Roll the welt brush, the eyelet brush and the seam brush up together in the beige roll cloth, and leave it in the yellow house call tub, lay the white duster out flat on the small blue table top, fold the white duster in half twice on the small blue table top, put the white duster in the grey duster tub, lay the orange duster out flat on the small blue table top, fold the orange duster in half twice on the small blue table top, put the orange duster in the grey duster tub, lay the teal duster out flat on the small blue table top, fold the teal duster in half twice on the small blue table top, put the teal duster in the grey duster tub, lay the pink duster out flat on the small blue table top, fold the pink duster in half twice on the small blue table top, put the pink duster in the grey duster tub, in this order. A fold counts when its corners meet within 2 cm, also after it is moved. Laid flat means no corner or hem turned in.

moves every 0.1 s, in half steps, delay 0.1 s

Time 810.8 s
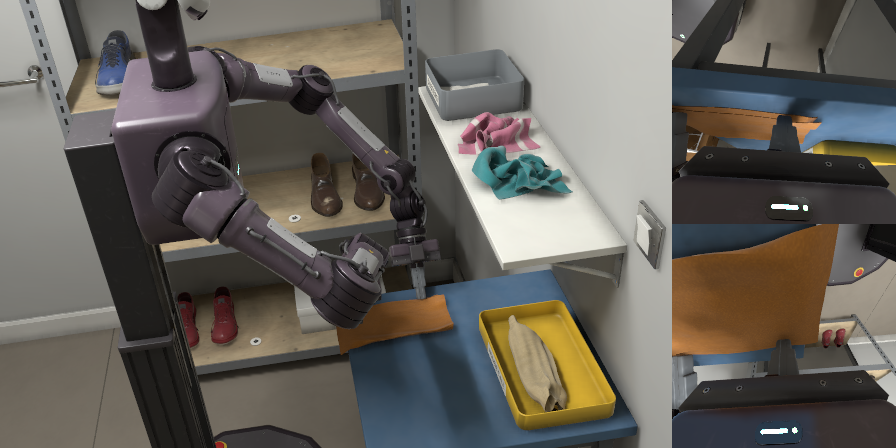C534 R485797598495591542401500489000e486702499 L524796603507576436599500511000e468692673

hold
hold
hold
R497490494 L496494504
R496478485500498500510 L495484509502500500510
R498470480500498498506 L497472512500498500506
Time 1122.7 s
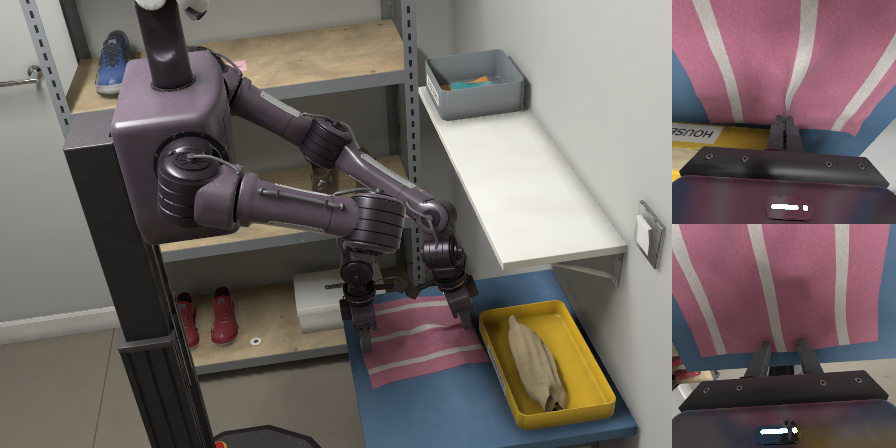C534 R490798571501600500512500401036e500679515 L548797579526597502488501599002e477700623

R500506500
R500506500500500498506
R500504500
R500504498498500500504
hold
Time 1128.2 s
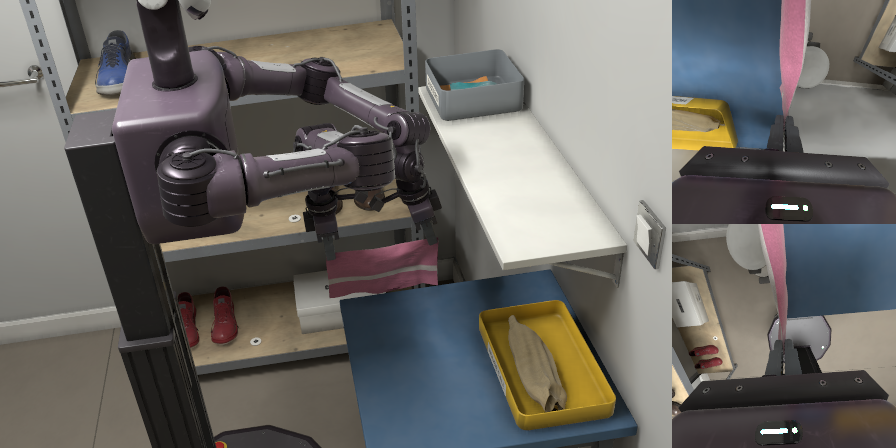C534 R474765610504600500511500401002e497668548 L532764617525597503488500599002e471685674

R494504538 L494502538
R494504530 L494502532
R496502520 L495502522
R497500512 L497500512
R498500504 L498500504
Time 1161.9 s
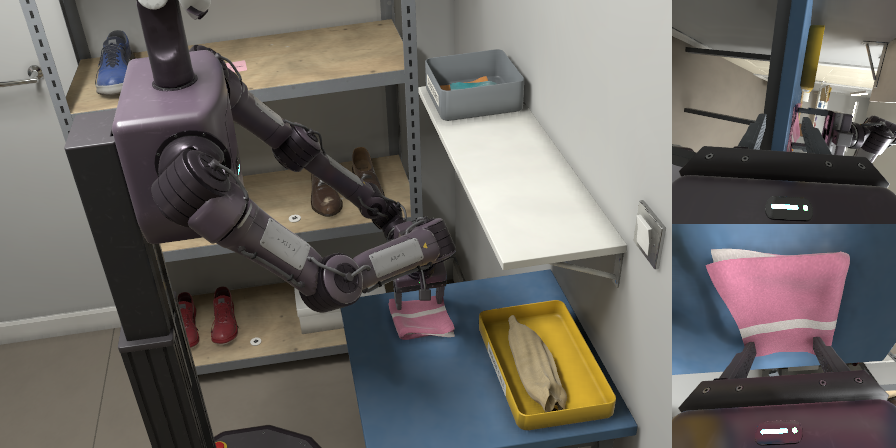C534 R522796599497597525401500488082e478714522 L529799629536521409508402481051e457717652

hold
R498500498
R496502498502500500500
R496504498
R498504498
R496506500
R496504500
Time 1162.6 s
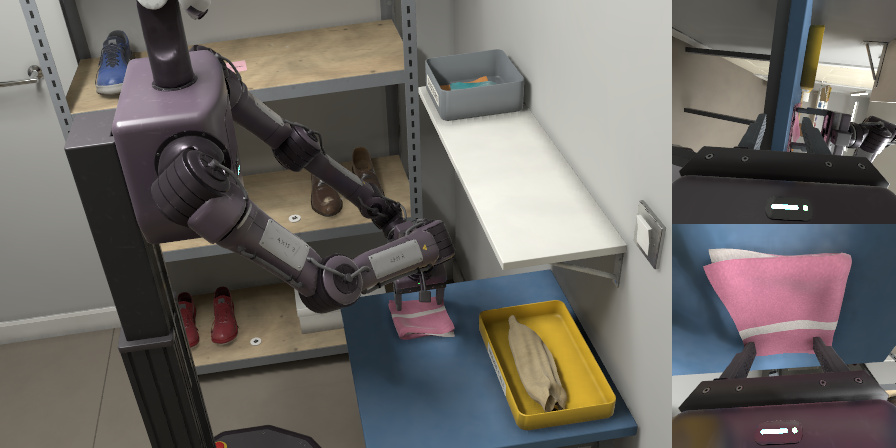C534 R522797599497597526401500488082e478715522 L529799629536521409508402481051e457717652

R496504502
R498504504
R495502507
R495502509
R495502511
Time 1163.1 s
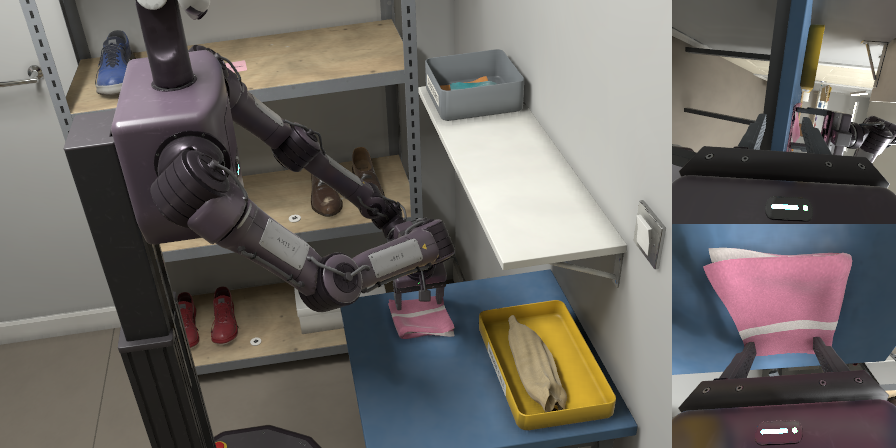C534 R522797600497597526401500488082e478715523 L529799629536521409508402481051e457717652

R494502513
R494500515
R496500516
R496500518
R494498517
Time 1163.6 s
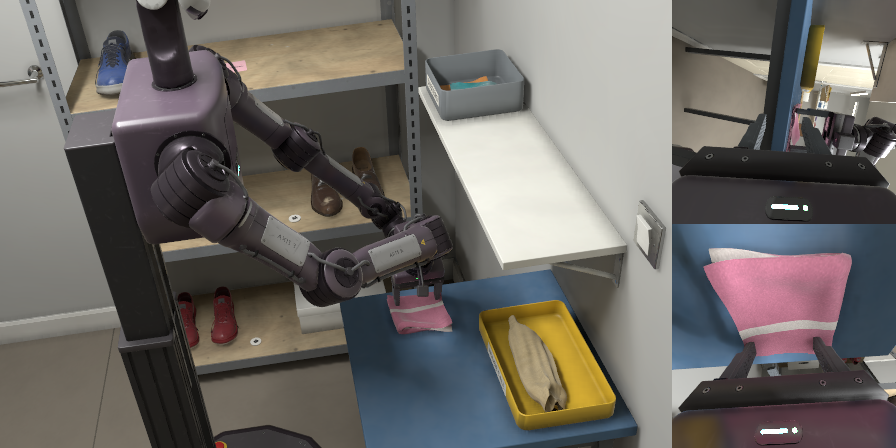C534 R521797604497597526401500488082e479714527 L529799629536521409508402481051e457717652

R494498515
R496500516
R496500516
R494498517
R496498516
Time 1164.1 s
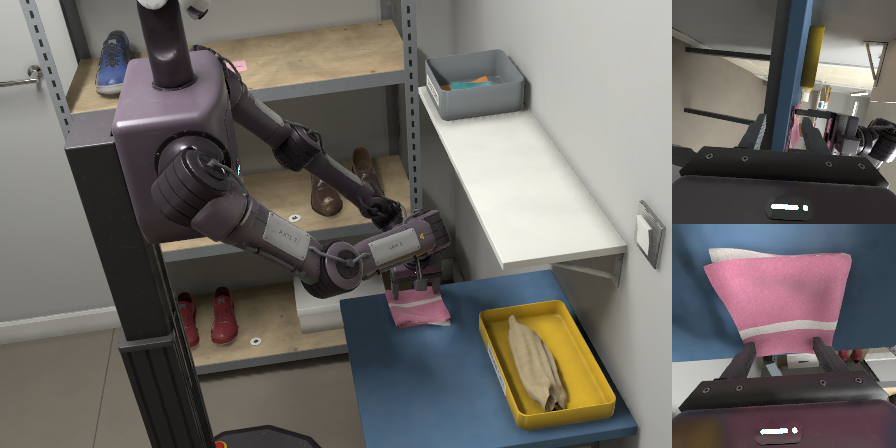C534 R521797609497597526401500488082e479713531 L529799629536521409508402481051e457717652

R496498514
R496498514
R496498514
R497498510
R495500507
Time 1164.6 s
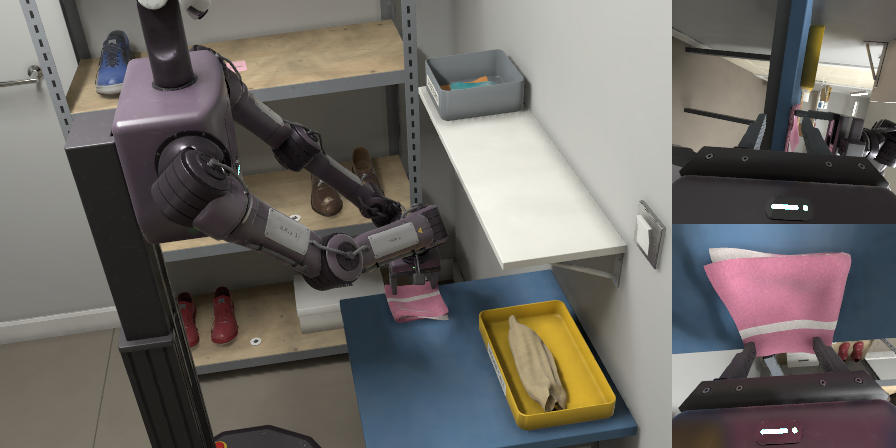C534 R520797613497597526401500488082e479712535 L529799629536521409508402481051e457717652

R495500505
R497500506
R498500504
hold
R496500500
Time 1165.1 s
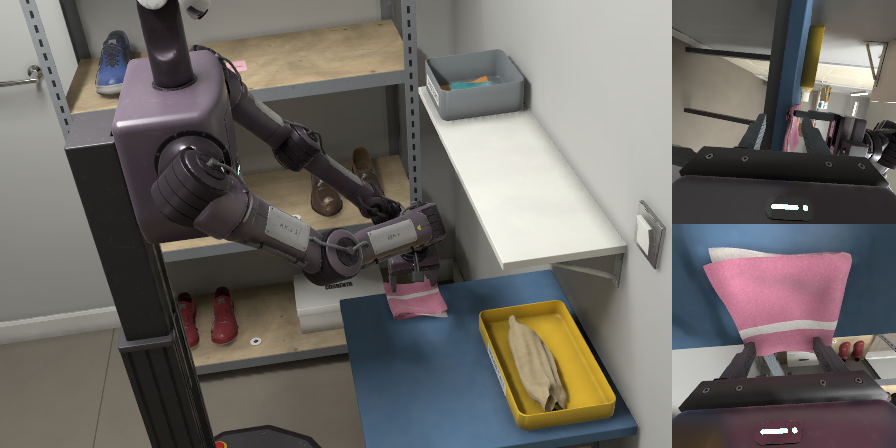C534 R520797615497597526401500488082e479711537 L529799629536521409508402481051e457717652

R496502500
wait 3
R496498498
R496496498
R496492496
R496484496500498500500
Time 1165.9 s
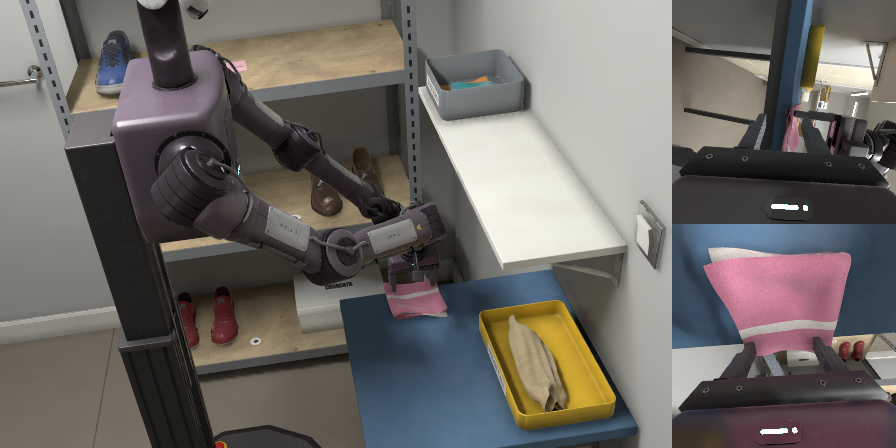C534 R520797615497597526401500488082e479712536 L529799629536521409508402481051e457717652

R498480496
R499476494
R499476492
R497474488500500500497
R495466471500500498500
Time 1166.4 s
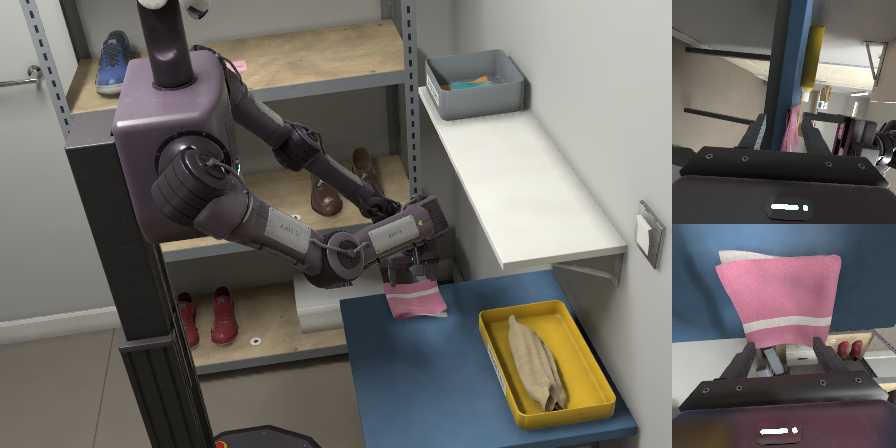C534 R520791614497597526401500488082e480712534 L529799629536521409508402481051e457717652

R490460450500500496495
R488456430498500496500
R486454418498500496500
R486456414498500496500e499500425
R486460414498500498495e512480419
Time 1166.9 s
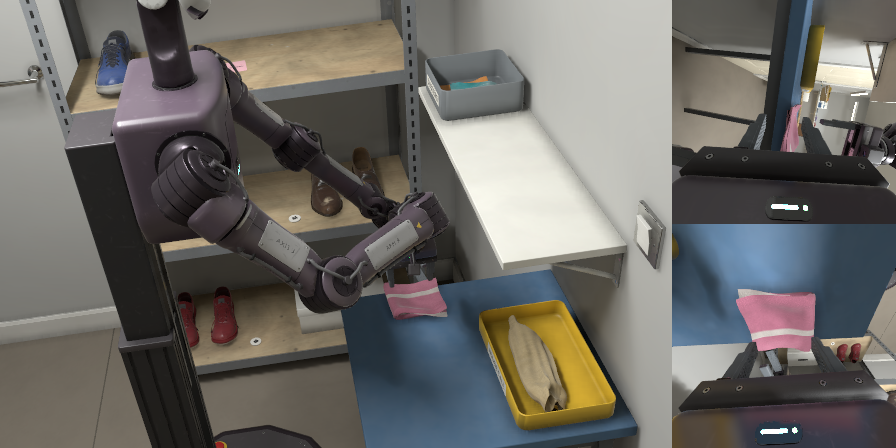C534 R517780598501597525401504488077e478715514 L529799629536521409508402481051e457717653

R486462414498500500500e522462414
R486464410496500500497e522450412
R487466408e519442412
R485468406496500502497e512434413
R485468406496500502500e506428418
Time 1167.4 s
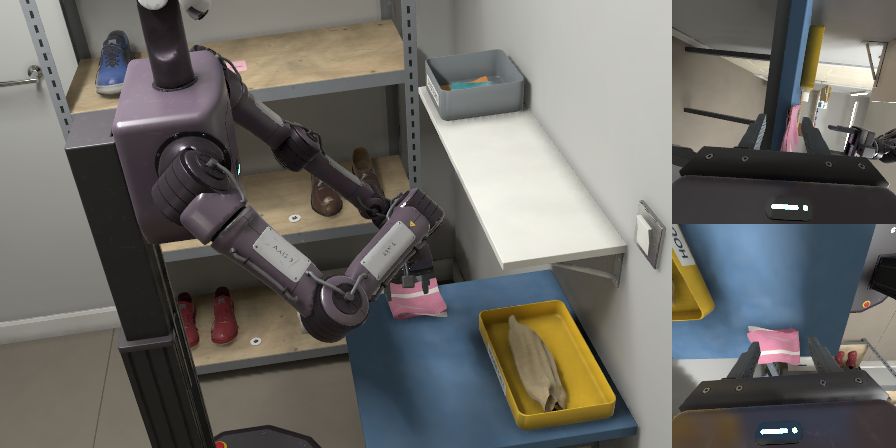C534 R514770573503597523401506488066e481702489 L529799629536521409508402481051e457717653

R487468408496500502497e499426421
R488472414496500502500e492430433
R487476424496500500497e488440444
R490482444496500500500e491452461
R494488465e496466479
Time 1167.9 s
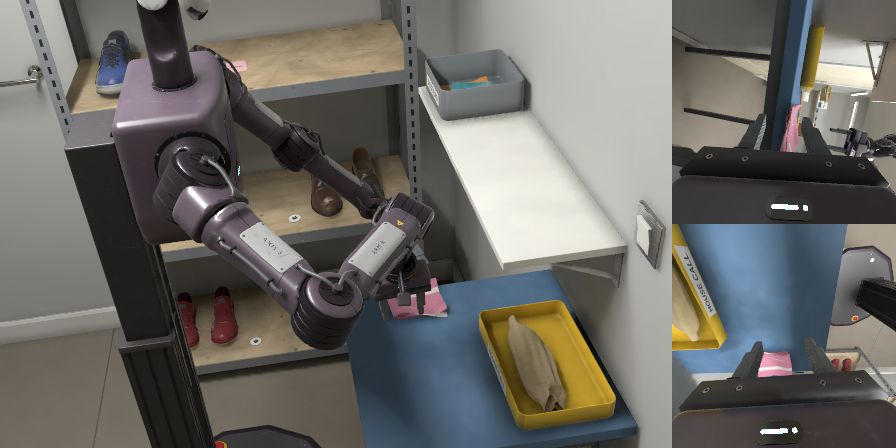C534 R511763550503598519401505488060e479684470 L529799629536521409508402481051e457717653

R496494485e499482492
hold
R498500500
hold
hold
hold
